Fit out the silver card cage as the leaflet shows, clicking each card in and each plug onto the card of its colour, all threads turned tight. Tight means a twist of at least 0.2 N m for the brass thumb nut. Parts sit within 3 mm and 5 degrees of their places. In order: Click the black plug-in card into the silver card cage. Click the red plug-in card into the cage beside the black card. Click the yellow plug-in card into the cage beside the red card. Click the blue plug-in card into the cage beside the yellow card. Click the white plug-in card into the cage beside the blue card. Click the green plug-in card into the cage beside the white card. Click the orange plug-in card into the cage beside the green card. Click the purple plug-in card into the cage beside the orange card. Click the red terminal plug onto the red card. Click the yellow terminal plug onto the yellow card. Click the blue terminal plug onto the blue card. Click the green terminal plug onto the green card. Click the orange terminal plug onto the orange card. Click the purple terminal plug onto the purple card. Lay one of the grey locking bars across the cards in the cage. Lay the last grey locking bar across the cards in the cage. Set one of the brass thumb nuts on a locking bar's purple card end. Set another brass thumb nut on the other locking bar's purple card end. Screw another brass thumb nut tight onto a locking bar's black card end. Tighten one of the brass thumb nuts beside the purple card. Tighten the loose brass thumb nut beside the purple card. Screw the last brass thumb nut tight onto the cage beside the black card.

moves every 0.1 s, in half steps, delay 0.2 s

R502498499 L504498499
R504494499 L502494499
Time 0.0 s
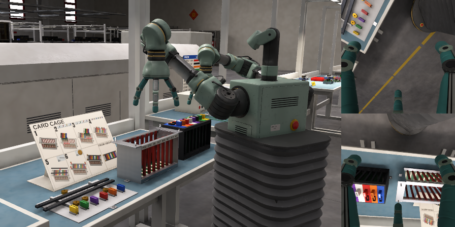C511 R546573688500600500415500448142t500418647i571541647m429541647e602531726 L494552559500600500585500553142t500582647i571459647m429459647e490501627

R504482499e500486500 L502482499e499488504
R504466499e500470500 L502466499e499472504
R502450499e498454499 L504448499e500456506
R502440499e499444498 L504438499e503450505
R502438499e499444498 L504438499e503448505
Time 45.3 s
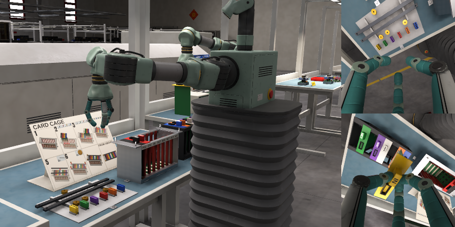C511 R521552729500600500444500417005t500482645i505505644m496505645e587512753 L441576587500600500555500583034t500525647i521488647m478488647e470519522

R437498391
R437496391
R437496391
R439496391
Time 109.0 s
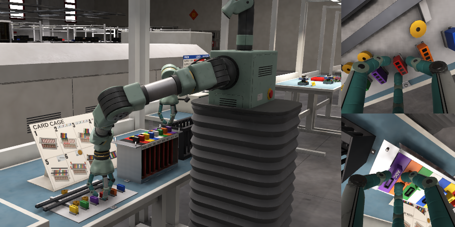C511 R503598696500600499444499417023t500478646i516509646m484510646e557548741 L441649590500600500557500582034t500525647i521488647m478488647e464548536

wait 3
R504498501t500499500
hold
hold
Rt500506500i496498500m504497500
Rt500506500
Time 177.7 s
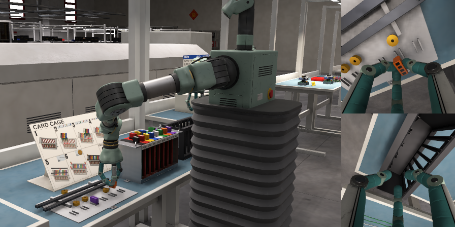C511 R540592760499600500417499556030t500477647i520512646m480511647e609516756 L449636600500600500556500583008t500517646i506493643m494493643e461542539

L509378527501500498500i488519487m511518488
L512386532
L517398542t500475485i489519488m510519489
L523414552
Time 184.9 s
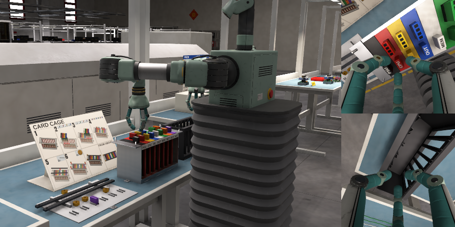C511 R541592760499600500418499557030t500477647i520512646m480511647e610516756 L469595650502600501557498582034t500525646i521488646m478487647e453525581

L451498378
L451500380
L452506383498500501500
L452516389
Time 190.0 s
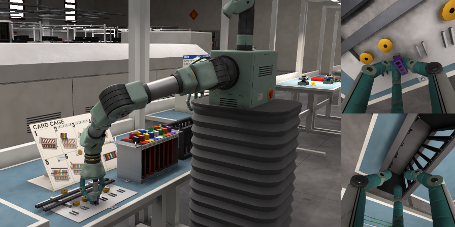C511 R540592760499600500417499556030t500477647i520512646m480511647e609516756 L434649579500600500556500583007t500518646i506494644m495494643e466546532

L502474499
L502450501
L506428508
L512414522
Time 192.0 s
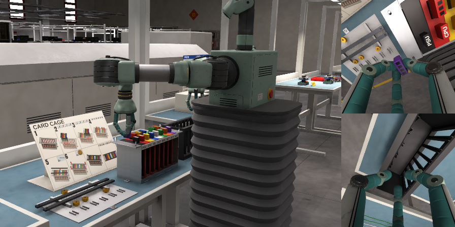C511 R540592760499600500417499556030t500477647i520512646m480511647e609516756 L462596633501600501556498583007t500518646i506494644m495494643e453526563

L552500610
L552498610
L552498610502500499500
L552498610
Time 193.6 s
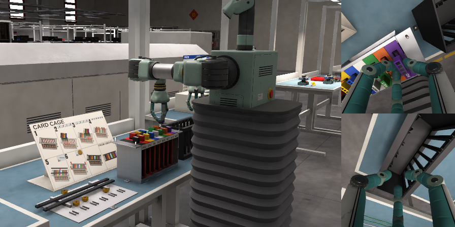C511 R540592761499600500417499556030t500477647i520512646m480511647e609516756 L493597703503600503557496582007t500518646i506494644m495494643e473529633

hold
hold
hold
hold
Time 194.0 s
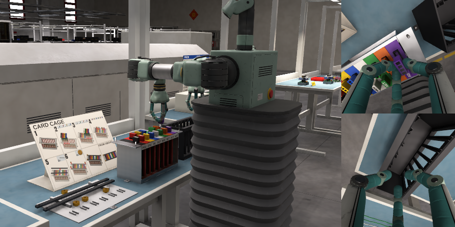C511 R540592761499600500417499556030t500477647i520512646m480511647e610516756 L493597703503600503557496582007t500518646i506494644m495494643e473529633

hold
L501512490499496502500
L501524488499494502500
L503532488499494502500
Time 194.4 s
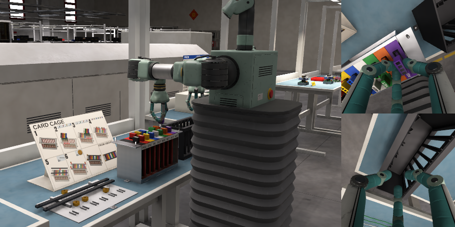C511 R540592760499600500417499557030t500477647i520512646m480511647e610516756 L493597703502600503556496583007t500518646i506494644m495494643e473530633

L502528492
L501522496
L501518496
L501520496
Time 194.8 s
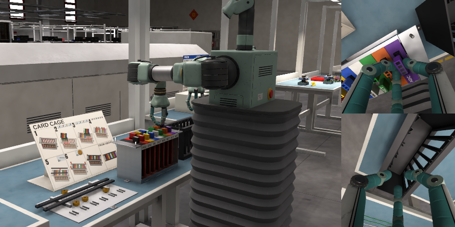C511 R540592760499600500417499556030t500477647i520512646m480511647e610516756 L493604702502600503554497584007t500518646i506494644m495494643e473533632

L501528496i479515483
L501534496
L501540496500500500500
L501534496
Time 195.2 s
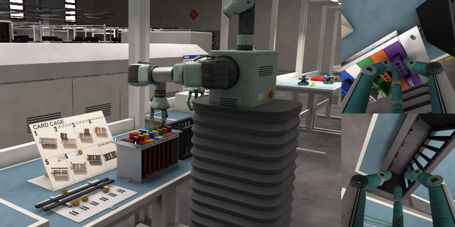C511 R541592760499600500417499557030t500477647i520512646m480511647e609516756 L493606702501600503554496584007t500517645i506493643m496493643e473535632

L500530494
L500514494
L500500494
L500496494
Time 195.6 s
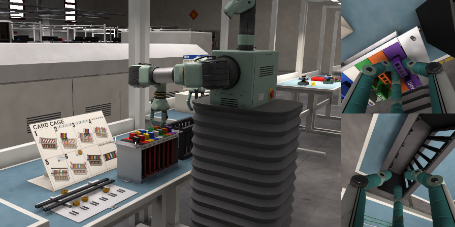C511 R541592760499600500417499556030t500477647i520512646m480511647e609516756 L494606702501600504554496584007t500516645i506493644m496492643e473536632

hold
Li479516482
hold
hold
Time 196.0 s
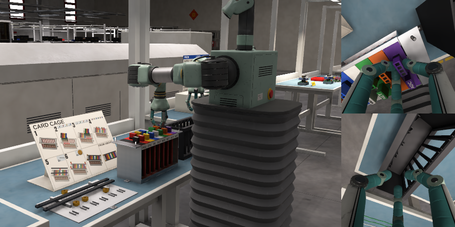C511 R540592761499600500417499556030t500477647i520512646m480511647e609516756 L494606702502600503554496584007t500517645i506493644m496493643e473535632

Lt500484492i484512488m515513488
Lt500494498i494504497m505505497
Lt500501500i501500500m499500500
Lt500502500i502499500m498499500
Lt500503500i503498500m497498500
Lt500503500i503498500m497498500
Lt500508500i513494501m488495501
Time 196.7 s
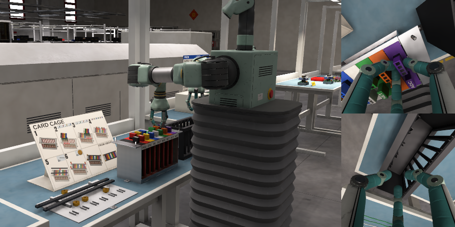C511 R540592760499600500417499556030t500477647i520512646m480511647e609516756 L494606701502600503554496584012t500520646i508492644m493491644e473535632

Lt500508500i516493502m487496502
Lt500504501i514494502m486496503
Lt500499501i506498502m485496504
L506490493m484495504
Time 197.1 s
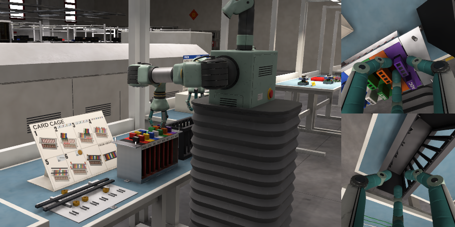C511 R540593761499600500417500556030t500477647i520512646m480511647e609516756 L493606702501600503554497584031t500528646i523486646m488490644e473535632

L506460493i499501500m483494504
L502432486500498500500i499501500m482493504e493468494
L479432463500488500500m493496502
L454458435500478500500m503501500
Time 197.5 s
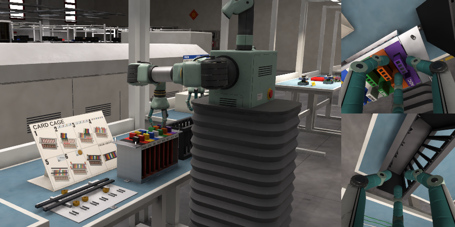C511 R541592760499600500417499556030t500477647i520512646m480511647e610516756 L493599701501600503553497585041t500526647i523486647m471485648e472532632

L433484413500470500500m507502499
L428496401500466500500m506502499
L427498396498464499500
L429498397498464499500
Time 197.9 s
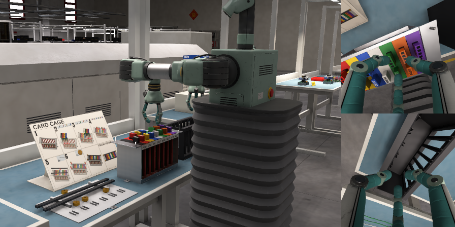C511 R540592760499600500417499556030t500477647i520512646m480511647e609515756 L483596688501600503539497592037t500526647i523487647m476486647e463529617

L429496397498464499500
L429496397500466500500
L427498396500466500500
L426498396498464499500
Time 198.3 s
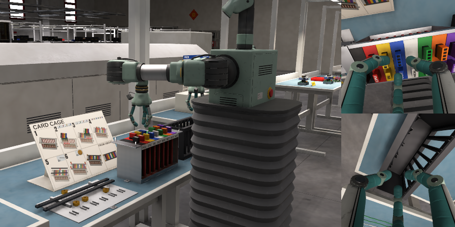C511 R541592760499600500417499557030t500477647i520512646m480511647e610515756 L469595669500600503517497599037t500526647i523487647m477487647e456529598

L426498396498464499500
L427498398498464499500
L429498399498466499500
L429498399498464499500
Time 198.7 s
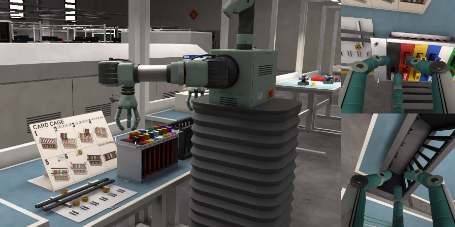C511 R540592760499600500417499556030t500477647i520512646m480511647e610515756 L455596650500600503494497600036t500526647i523487647m477487647e453529578

L429502399500464500500e506508412
Re492502500 L430508401500464500500e510514422
L434520404498466499500
L436524411498466501500
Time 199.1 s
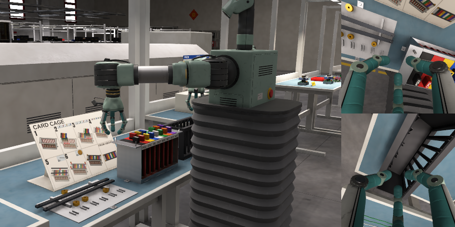C511 R541593760499600500418500557030t500477647i520512646m480511647e610516756 L440597630500600502468498595036t500526647i523487647m477487647e454530561

L440544417498466501500
L445558422500464500500
L447570429500464500500
L452582434500464500500
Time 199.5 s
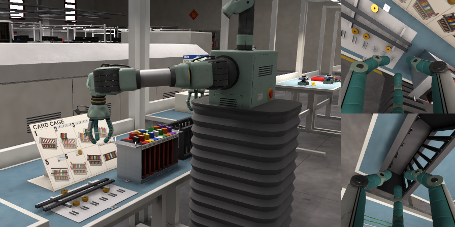C511 R540592760499600500417499556030t500477647i520512646m480511647e610515756 L429606615500600501448499585036t500526647i523487647m477487647e456534551

L455592439498464501500
L456596442498464501500
L456596442499466502500
L459596445500466500500
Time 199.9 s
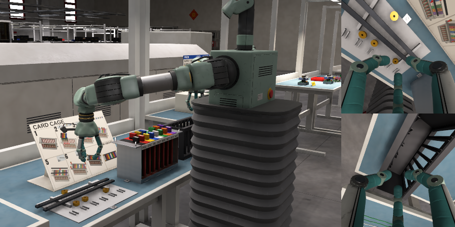C511 R540592760499600500417499556030t500477647i520512646m480511647e610515756 L420623604500600500430500571036t500526647i523487647m477487647e458542547

L469592456500474500500
L481580472500482500500
L492552485
hold
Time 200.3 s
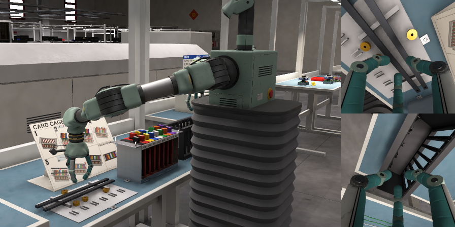C511 R540592760499600500417499556030t500477647i520512646m480511647e610515756 L414640597501600500419501559036t500526647i523487647m477487647e460551550

hold
hold
hold
hold
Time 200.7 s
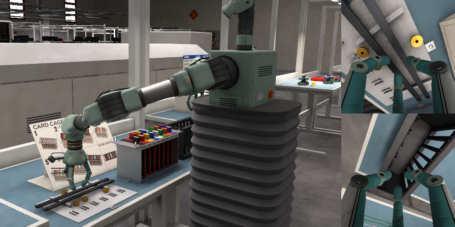C511 R540592760499600500417499556030t500477647i520512646m480511647e610515756 L414641596500600500419500559036t500526647i523487647m477487647e460553550

hold
L502496501
hold
hold
L502498501
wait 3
L500504500
L498514499
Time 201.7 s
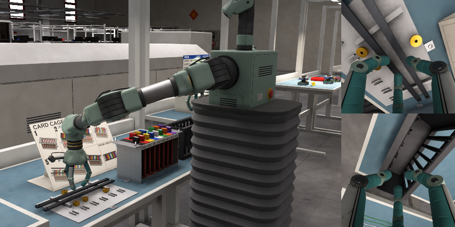C511 R540592760499600500417499556030t500477647i520512646m480511647e610515756 L414641597500600500419500559036t500526647i523487647m477487647e460553551

L498524499
L498528499
L500528500
L502524499
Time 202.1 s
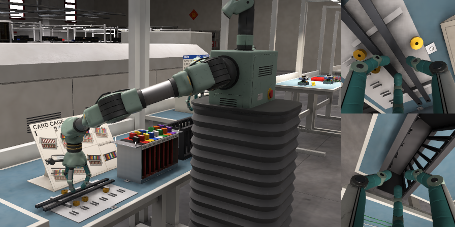C511 R540592760499600500417499556030t500477647i520512646m480511647e610515756 L413646597500600500419500559036t500526647i523487647m477487647e460556553

L502514499
L504508499
L507504504
L509500507
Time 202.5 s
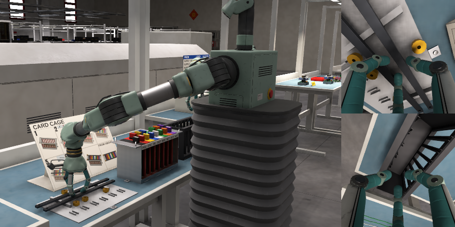C511 R540592760499600500417499556030t500477647i520512646m480511647e610515756 L413649597500600500419500559036t500526647i523487647m477487647e460558554

L509498507
L505496504
hold
hold
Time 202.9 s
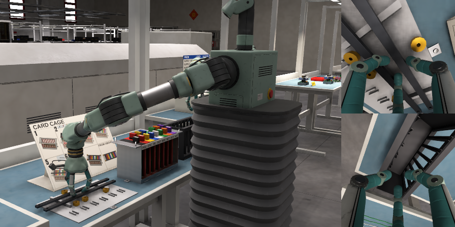C511 R540592760499600500417499556030t500477647i520512646m480511647e610515756 L414649598500600500419500559036t500526647i523487647m477487647e461558555

hold
Lt500495500i496503500m505503500
hold
Lt500495500i495503500
Lt500501500i495503500m505503500
Li495503500m505503500
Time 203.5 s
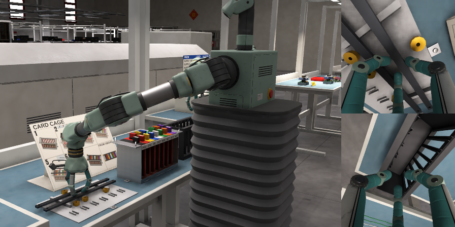C511 R540592760499600500417499556030t500477647i520512646m480511647e610515756 L414649598500600500419500559027t500521647i519489647m482489647e460558555

Li495503500m505503500
Li495503500m505503500
Li495503500m505503500
Li495503500m505503500
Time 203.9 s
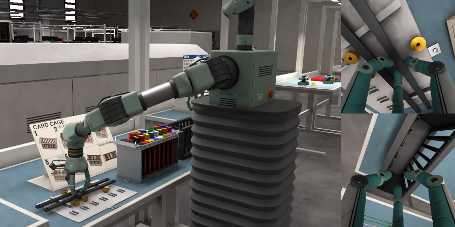C511 R540592760499600500417499556030t500477647i520512646m480511647e610515756 L414649598500600500419500559022t500523647i515492647m486492647e460558555

Li494503499m506503499
Li494503499m501501499
Li494504499
hold
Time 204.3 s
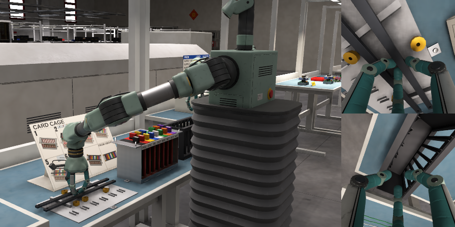C511 R540592760499600500417499556030t500477647i520512646m480511647e610515756 L414649598500600500419500559015t500524647i509494647m491494647e460558555

Lt500490496i491506493m511507494
Lt500482492i482511486m521512487
Lt500476488i476515479m526515480
Li477514480
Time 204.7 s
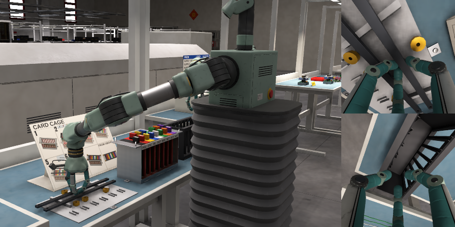C511 R540592760499600500417499556030t500477647i520512646m480511647e610515756 L414650598500600500419500559009t500523647i505496646m494496645e461558555

Lt500478489
L502484499
L502464499
L501434498
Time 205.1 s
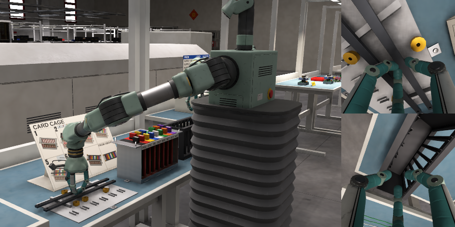C511 R540592760499600500417499556030t500477647i520512646m480511647e610515756 L414649598500600500419500559008t500522646i505496645m494496645e460558555

L502404501
L502386501
L502378499
L502378499
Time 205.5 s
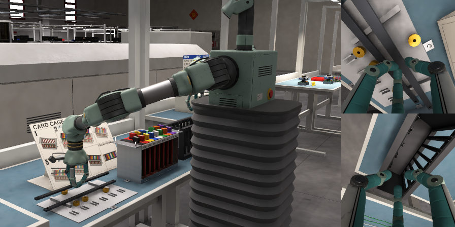C511 R540592760499600500417499556030t500477647i520512646m480511647e610515756 L414634598500600500419500559008t500522646i505496645m494496645e459549549

L502378499500500500500
L504380501
L504380501
L516396511
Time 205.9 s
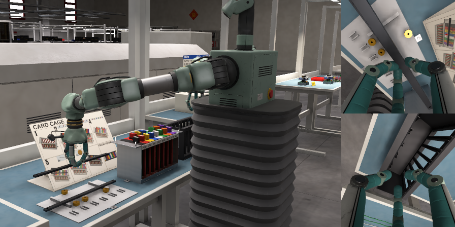C511 R540592760499600500417499557030t500477647i520512646m480511647e610515756 L414612598500600500419500559008t500522646i505496645m494496645e459538544

L536424527
L562456547500500500500
L580480564502498501500
L589492573
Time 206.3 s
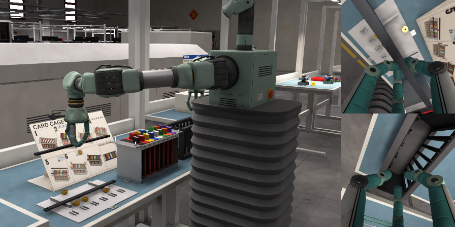C511 R540592760499600500417499556030t500477647i520512646m480511647e609515756 L419597602500600500419500559008t500522646i505496645m494496645e459531543

L593498576
L593498574
L593498574502500501500
L593496574
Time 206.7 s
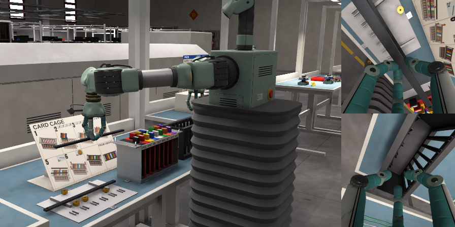C511 R540592760499600500417499556030t500477647i520512646m480511647e609515756 L436597616499600501419499558008t500522646i505496645m494496645e457532548

L593496574502498501500
L593496574
L591498574
L591498574
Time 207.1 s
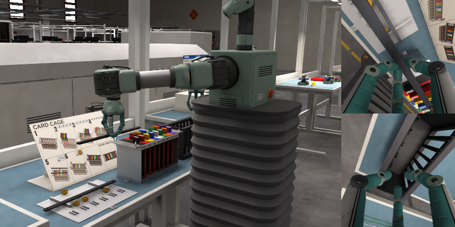C511 R540592760499600500417499556030t500477647i520512646m480511647e609515756 L453597630498600502418498558008t500522646i505496645m494496645e454534558

L593498574502500501500
L594496572
L592496572
L592496572502498501500
